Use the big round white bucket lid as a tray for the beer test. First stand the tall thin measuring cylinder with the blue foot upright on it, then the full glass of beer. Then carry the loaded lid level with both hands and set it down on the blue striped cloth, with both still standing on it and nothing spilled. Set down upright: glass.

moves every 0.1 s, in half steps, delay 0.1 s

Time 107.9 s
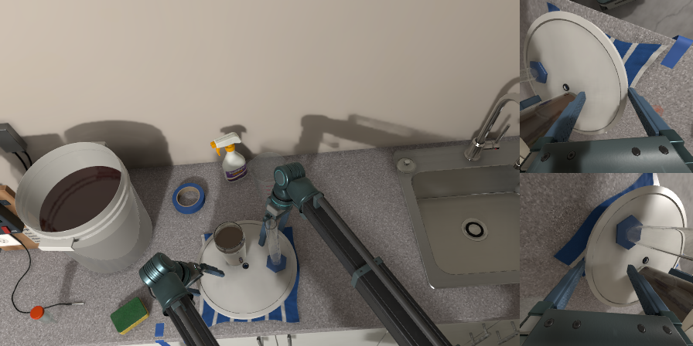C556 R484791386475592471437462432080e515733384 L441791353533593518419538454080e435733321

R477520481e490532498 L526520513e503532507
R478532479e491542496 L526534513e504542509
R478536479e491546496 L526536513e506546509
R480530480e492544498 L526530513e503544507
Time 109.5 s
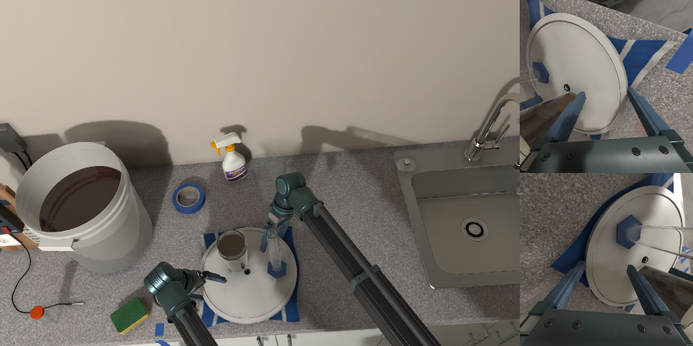C556 R484803388472591469439459433080e516745386 L440803352536591519420540456080e433745320

R539492540 L451492472
R534494535 L458494475
R522496521 L475496483
R513496509 L490496490
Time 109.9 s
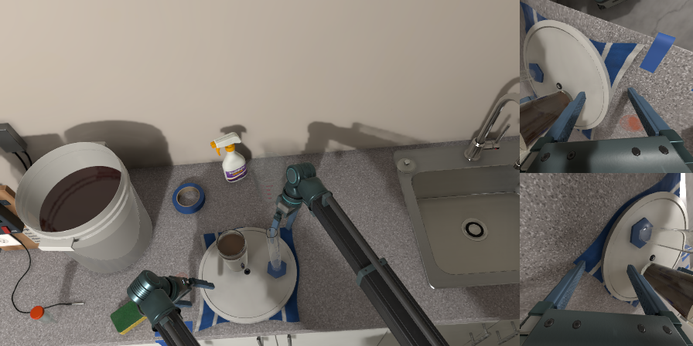C556 R491803395471591469439458433080e522745393 L432803348537591520420542457080e424745316

L497496495
hold
hold
hold
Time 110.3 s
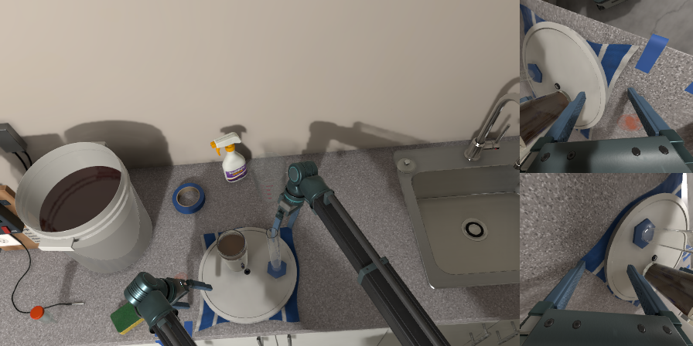C556 R491803395471591469439458433080e523745393 L431803347537591520420542457080e424745315

R500488498 L502488500
R500476498e499482504 L502476500e498482502
R502460498e499466504 L500462498e498466502
R502448498e501458506 L500448498e496458499
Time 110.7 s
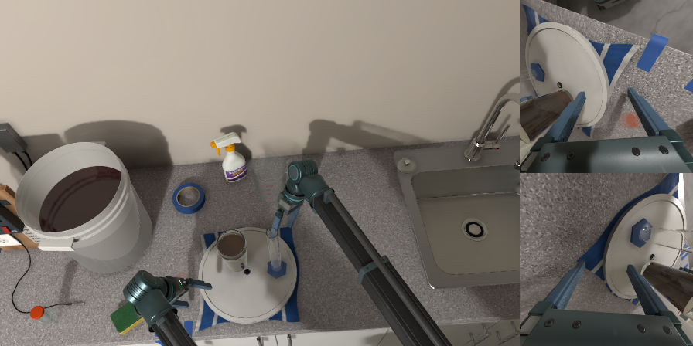C556 R491799395471591469439458433080e523742393 L431799347537591520420542457080e424742315

R500438498e504456509 L500438498e492456498
R500436498e504456509 L500436498e491456496
R500440498e503456507 L500440498e494456499
R500440498e499456504 L502440498e498456500
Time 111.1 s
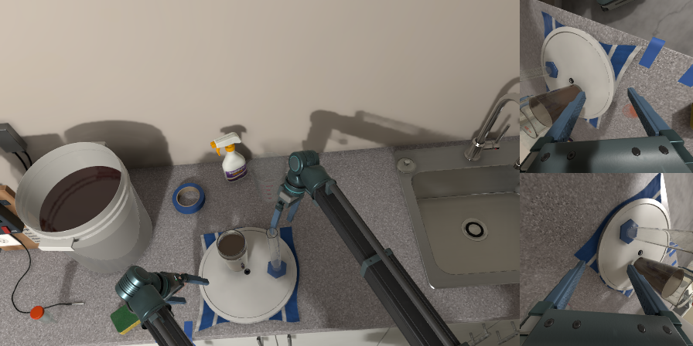C556 R491788395470590467440456434080e523731394 L431788347539590521421544457080e423731315

R500442498e499456504 L502442498e498456502
R502442498e499456504 L502442498e498456502
R500442498e499456504 L500442498e498456502
R500446500e497456504 L500446498e500456502
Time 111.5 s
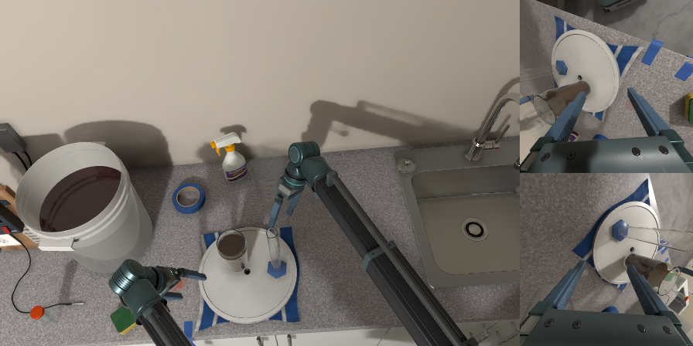C556 R492778395470590467440456434080e523721394 L431778347539590521421544457080e423721315

R500456498e494456499 L500456498e505456505
R500472498e494474499 L502472498e505474505
L502488498
hold
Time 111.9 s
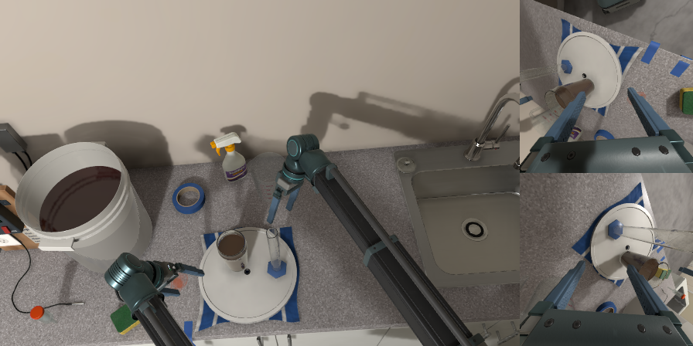C556 R491773395471591469439458433080e522715393 L431773347537591520420542457080e424715315

R502496498
hold
hold
hold
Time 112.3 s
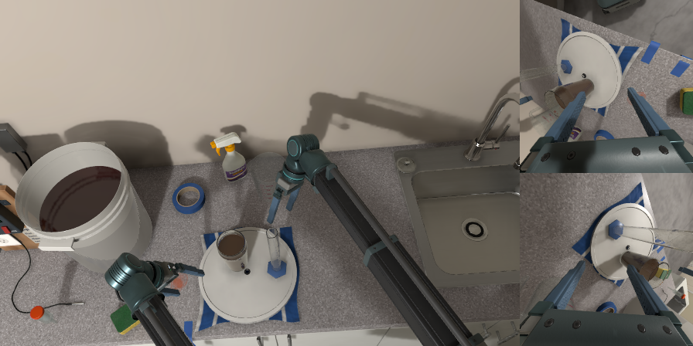C556 R491773395471591469439457433080e523716393 L431773347537591520420542457080e424716315

hold
hold
hold
hold
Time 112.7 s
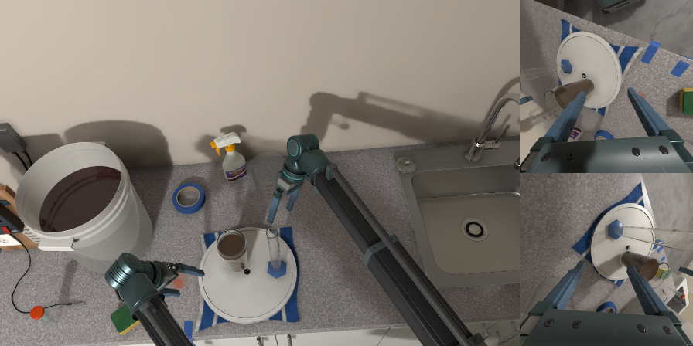C556 R491773395471591469439457433080e523716393 L431773347537591520420542457080e424716315

hold
hold
hold
hold
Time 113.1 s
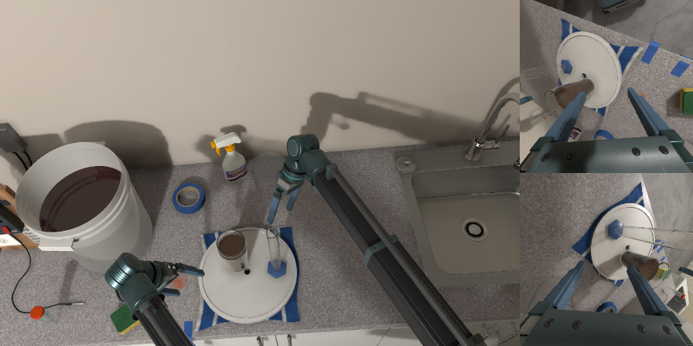C556 R491773395471591469439457433080e523716393 L431773347537591520420542457080e424716315

hold
hold
hold
hold
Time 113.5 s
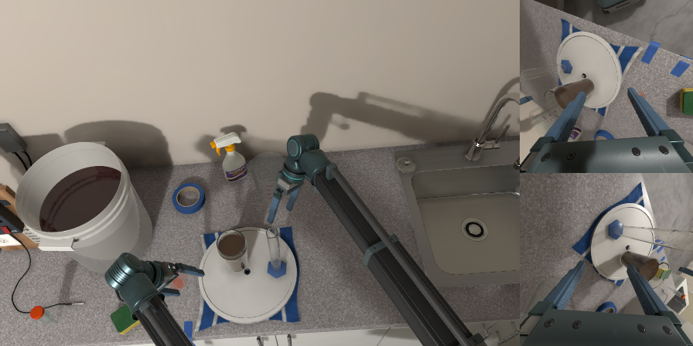C556 R491773395471591469439457433080e523716393 L431773347537591520420542457080e424716315

done
